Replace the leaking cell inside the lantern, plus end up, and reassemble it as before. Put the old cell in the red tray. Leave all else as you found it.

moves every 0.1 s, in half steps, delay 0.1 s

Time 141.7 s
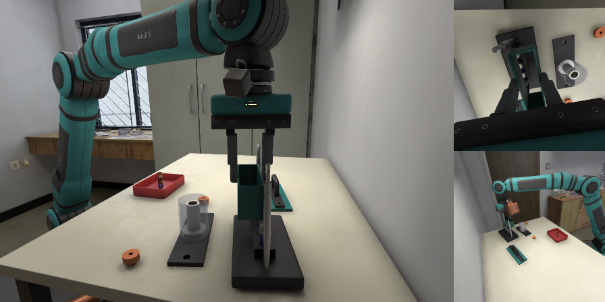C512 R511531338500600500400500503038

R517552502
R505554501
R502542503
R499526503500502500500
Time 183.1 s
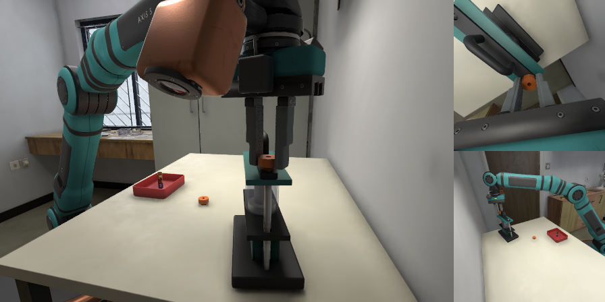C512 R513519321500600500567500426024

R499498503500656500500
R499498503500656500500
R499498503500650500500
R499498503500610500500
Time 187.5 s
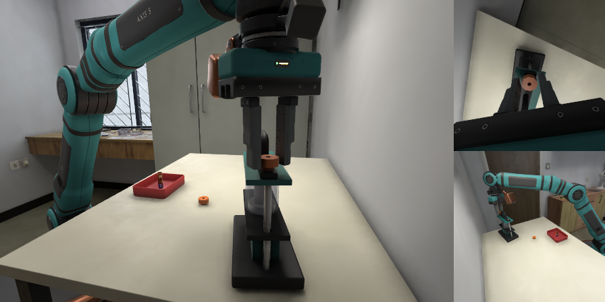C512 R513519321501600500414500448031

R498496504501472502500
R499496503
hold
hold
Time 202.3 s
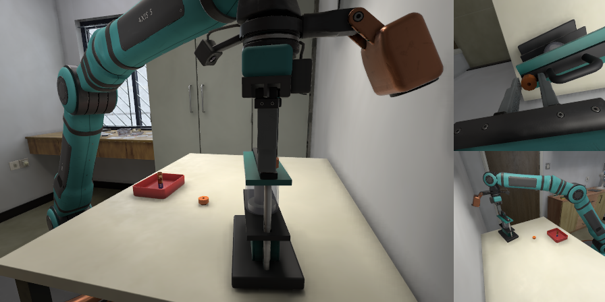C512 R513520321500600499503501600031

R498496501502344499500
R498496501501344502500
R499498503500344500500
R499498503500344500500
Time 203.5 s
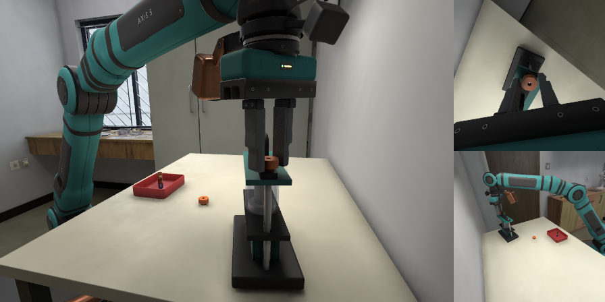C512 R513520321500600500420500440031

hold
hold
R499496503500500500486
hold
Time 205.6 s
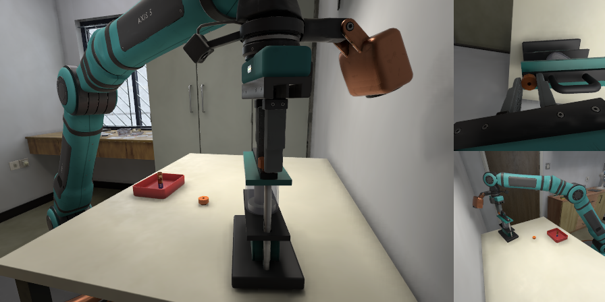C512 R513520321500600500508500600025

R498506504500654500500
R498506504500654500500
R498506504500654500500
R499506503500650500500
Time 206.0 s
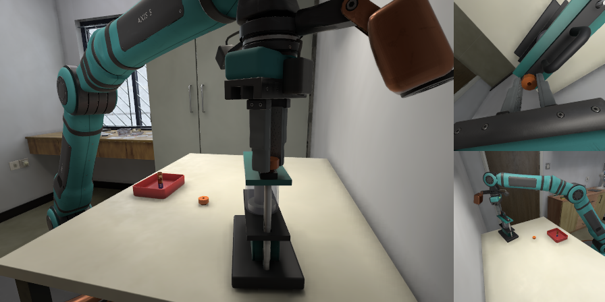C512 R513520321500600500578500562025

R499506503500628500500
R499506503500602500500
R499506503500582500500
R499498503500500500500
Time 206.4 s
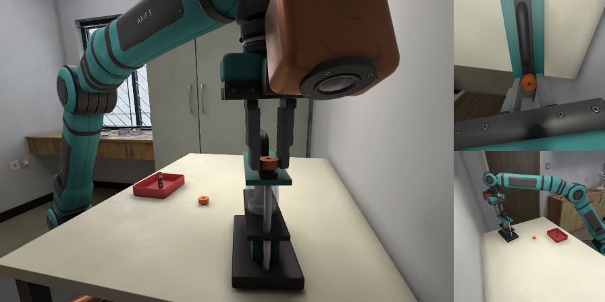C512 R513520321500600500600500500025

hold
hold
hold
hold
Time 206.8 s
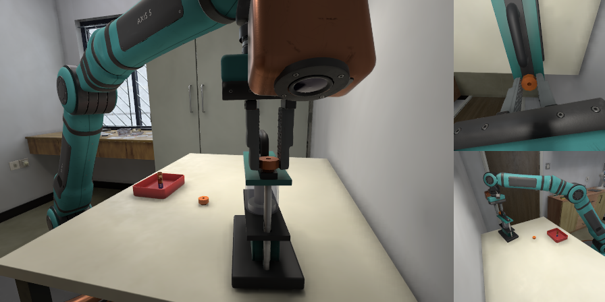C512 R513520321500600500600500503025

R499496503500496500510
R499496503500498500506
hold
hold
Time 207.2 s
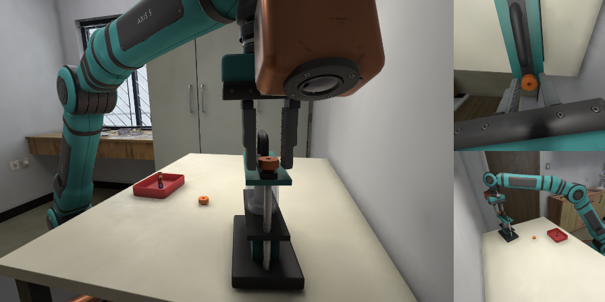C512 R513520321500600500600500505031

hold
R497490502
R497478502
R498466504
R499460503
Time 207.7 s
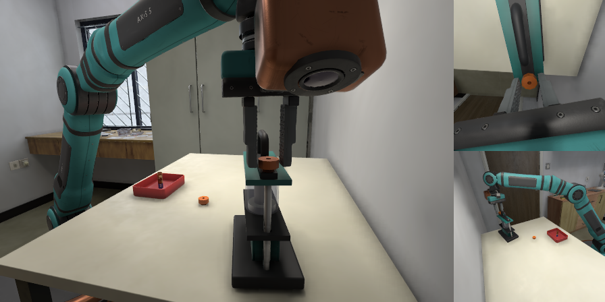C512 R513518321500600500600500505031

R499466503
hold
hold
R498494504
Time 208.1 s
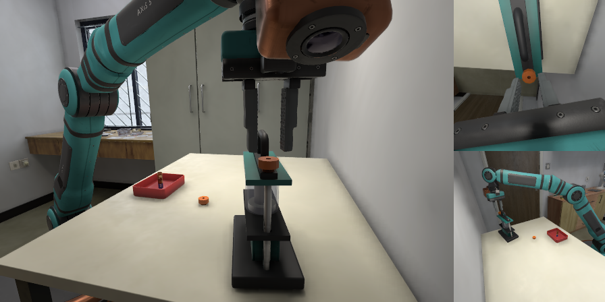C512 R513514321500600500600500505031

hold
hold
R495478508498492501500
R493460516498484501500
R484440535498470501500
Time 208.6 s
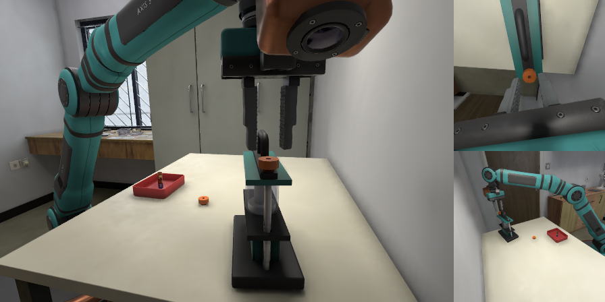C512 R512512322500600500600500508031

R472434558500460500500
R458448587501450502500
R448470609500446500500
R441496625500442500500
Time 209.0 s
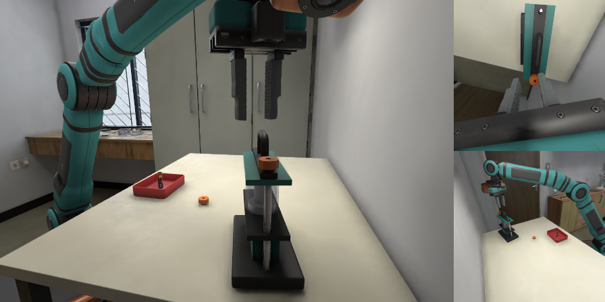C512 R509505330500600500596500528031

R437518630500440500500
R438538632500438500500
R438554627500438500500
R440568623500438500500
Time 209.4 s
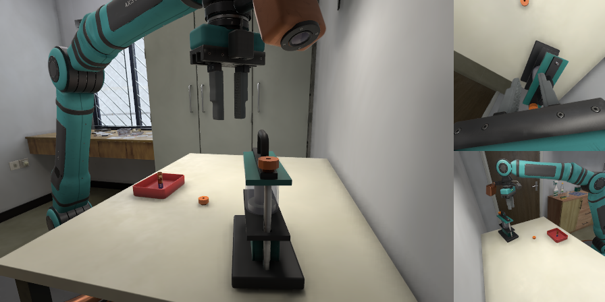C512 R499509352500600499580501560031

R442578618500438500500
R445588611500438500500
R448598605503438501506
R454608595503438501500
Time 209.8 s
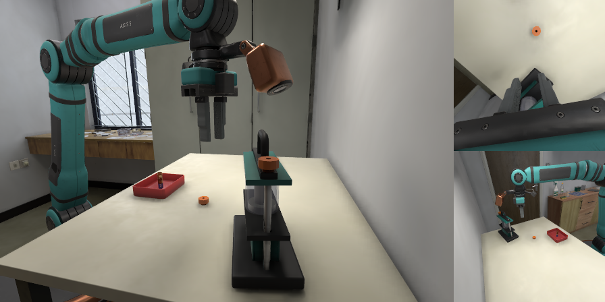C512 R491522370500600499556501583036

R459618584503438501500
R467624566500440500500
R474622550500444500500
R483602533500454500500
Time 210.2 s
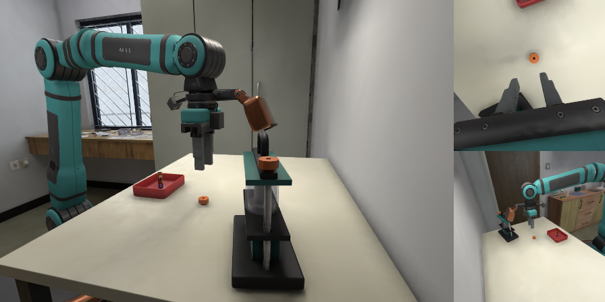C512 R485541381499600499526501597037

R487578521502464499500
R493546511
hold
R498506504500496500500
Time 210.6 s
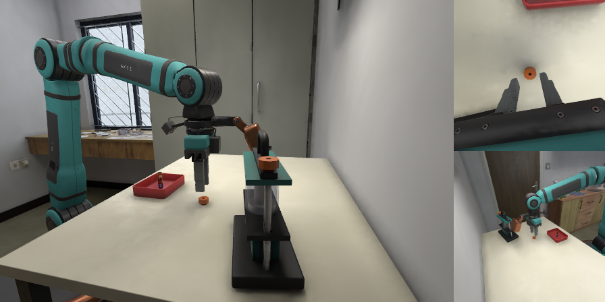C512 R484551383500600500510500599037

hold
hold
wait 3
R499498498
hold
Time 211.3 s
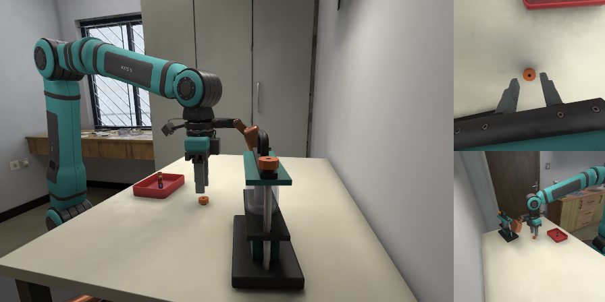C512 R484552384499600500510500600037

hold
hold
R498498501
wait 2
R499508503
R499518503499498498500
R501532502
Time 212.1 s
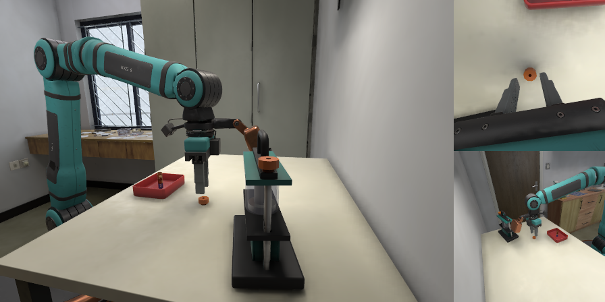C512 R484552383499600500510500600037

R501538502
R501538502500498500500
R499532503
R498520501
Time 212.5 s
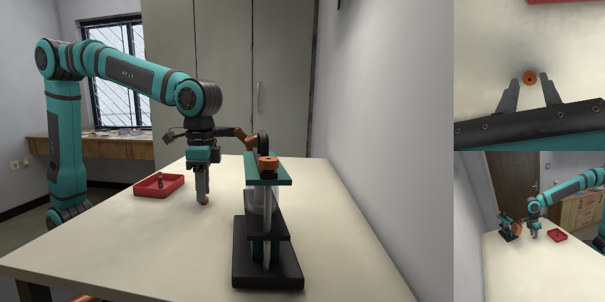C512 R484558383500600500508500600037

hold
hold
hold
hold
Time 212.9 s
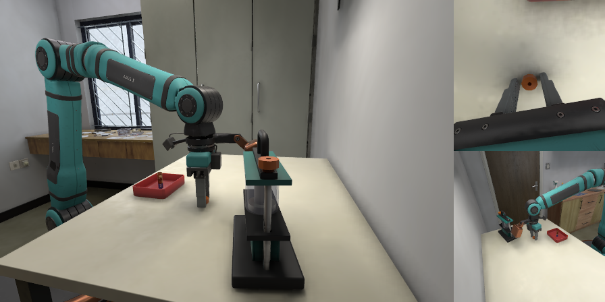C512 R484560383500600500508500600037

R498498501500500500481
hold
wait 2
R498488501500498500500
R498470501500494500500
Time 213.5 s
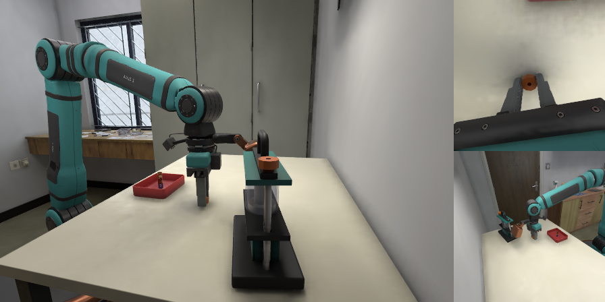C512 R484560383500600500508500600025

R500442500500478500490
R503416498500452500500
R508396493500430500500
R512388488502414499500
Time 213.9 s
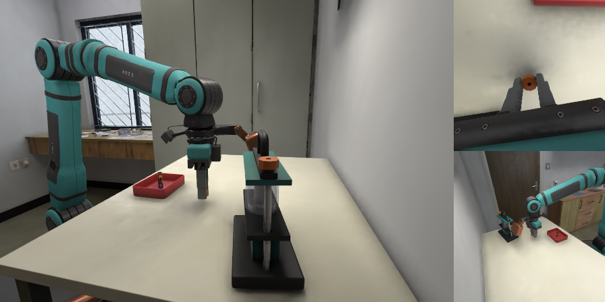C512 R485552383500600500494500600025

R519386482502408499500
R525390476500406500500
R535394468500406500500
R542398461500408500500
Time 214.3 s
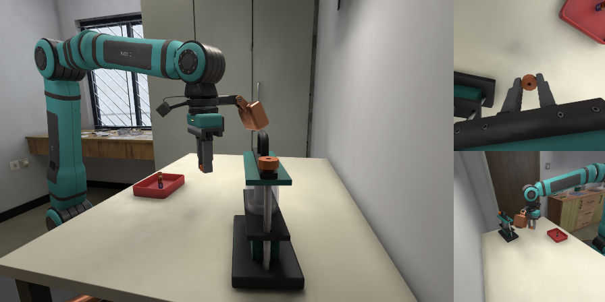C512 R488535380500600500448500585025

R550406454500408500500
R557416448500406500500
R565426441500406500500
R571436435498406501500
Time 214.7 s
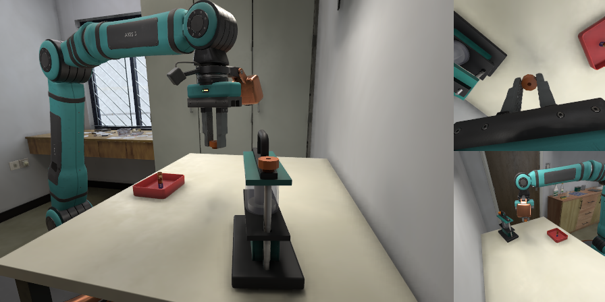C512 R495521373500600500413500550025

R575448430498406501500
R577458427498406501500
R572470432500414500500
R561482441500428500500
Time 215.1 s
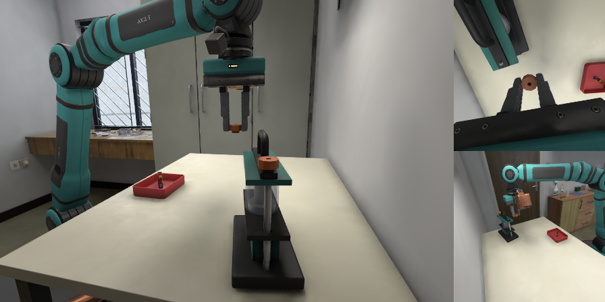C512 R507512362500600500400500501025

R543490459500450500500
R526494478
hold
hold
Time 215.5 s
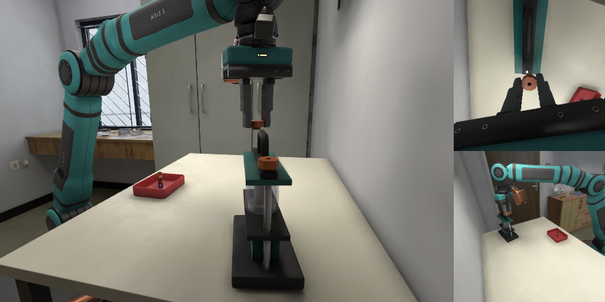C512 R514511355500600500403500474025

hold
hold
R498514501500498500500
R498528501
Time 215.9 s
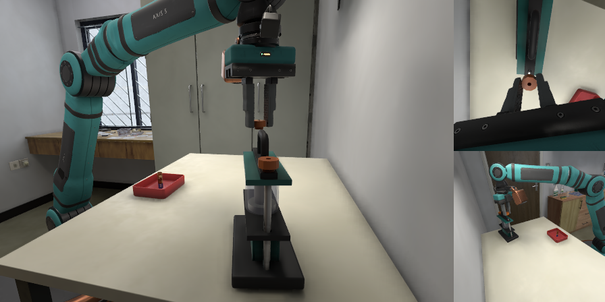C512 R514511355500600500404500474025

R498536501
R499534503
R499524503
R499518503
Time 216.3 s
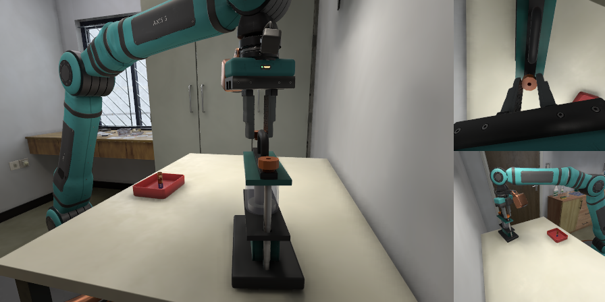C512 R514517355500600500404500473025

R499514503
R499510503
R497506502
hold
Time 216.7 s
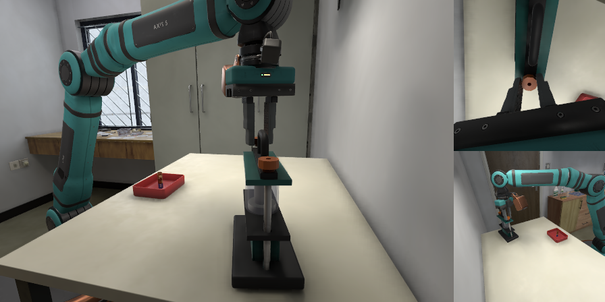C512 R514519355500600500404500473025

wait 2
R498500501498546501500
R498500501498592501500
R498500501500630500500
R498500501500646500500
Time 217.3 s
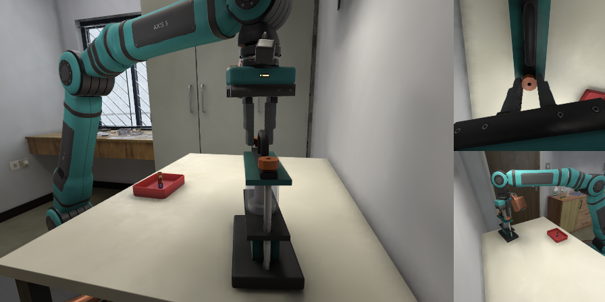C512 R514519355500600500400500498025

R498500501500652500500
R498500501500654500500
R498500501500654500500
R498500501500654500500
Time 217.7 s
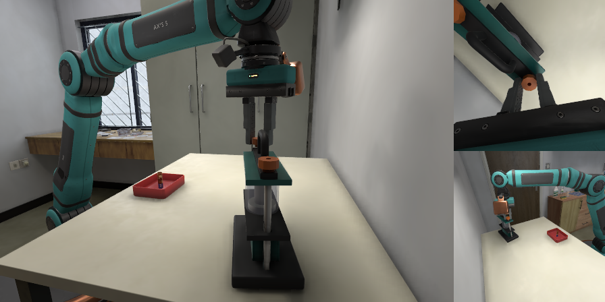C512 R514519355500600500429500571025

R498502501500654500500
R498502501500654500500
R498502501500654500500
R498502501500656500500
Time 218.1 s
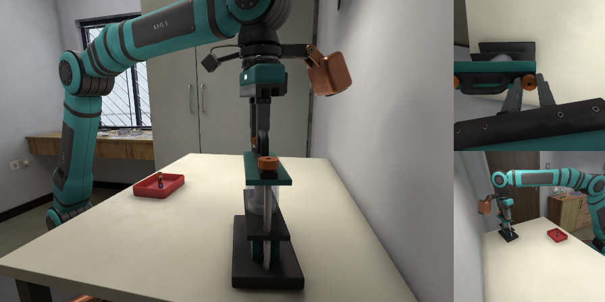C512 R514519355500600500503500600025

R498502501500656500500
R498502501500656500500
R498502501500654500500
R498502501500654500500
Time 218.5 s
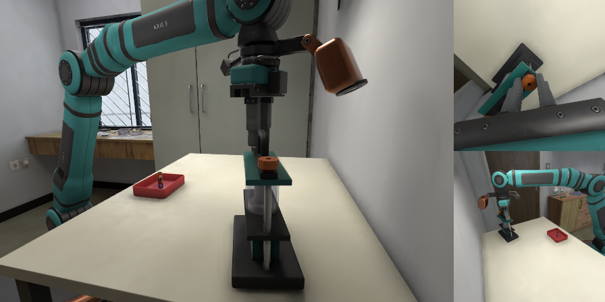C512 R514519355500600500576500565025

R498502501500654500500
R498502501500654500500
R498502501500654500500
R498502501500654500500
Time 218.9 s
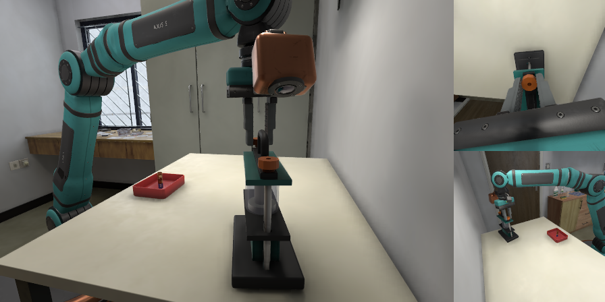C512 R514519355500600500599500489025

R498502501500654500500
R498502501500654500500
R498502501500654500500
R497502499500656500500
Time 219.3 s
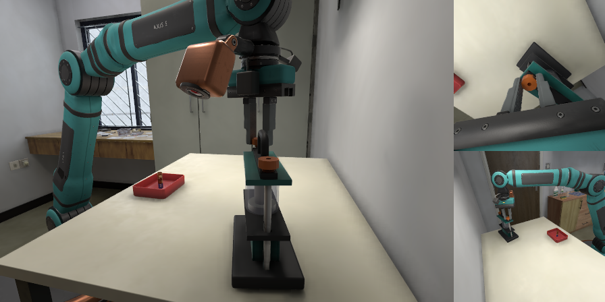C512 R514519355500600500568500427025

R498502501500656500500
R498502501500648500500
R498502501500608500500
R498502501500564500500
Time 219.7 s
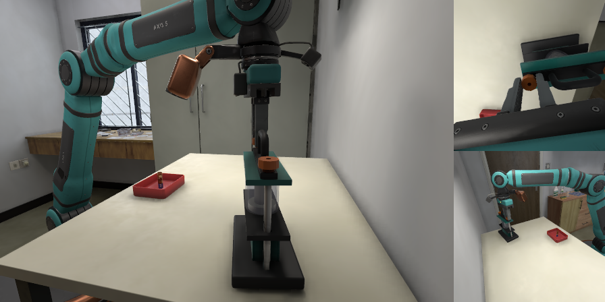C512 R514519355500600500484500401025

hold
hold
hold
hold
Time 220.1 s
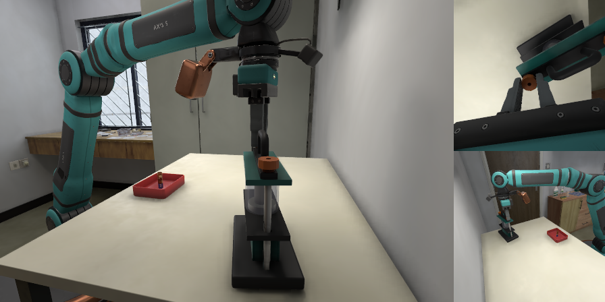C512 R514519355500600500466500406025

R497500502500500500510
R497498502500492500506
R498496501500454500500
R498492501500408500500
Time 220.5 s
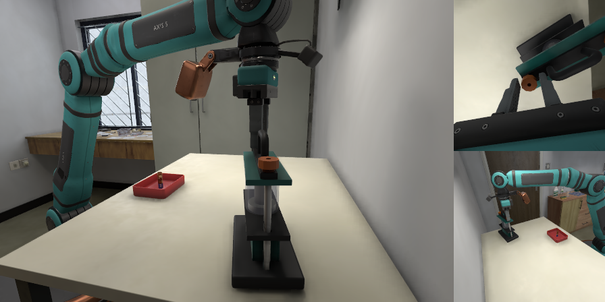C512 R514520355500600500466500406033

R498494501500372500500
R498496501500354500500
R498496504500348500500
R498498504498344501500
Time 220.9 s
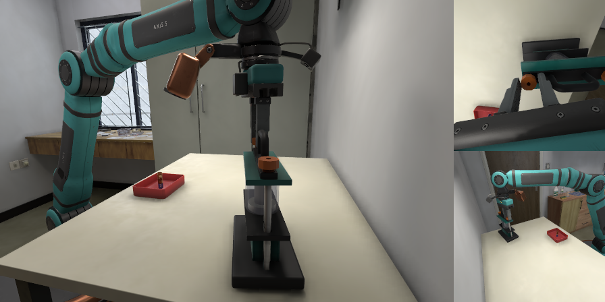C512 R514519355500600500531500405031

R499498503498344501500
R499498503499344498500
R499496503500344500500
R498496501500344500500
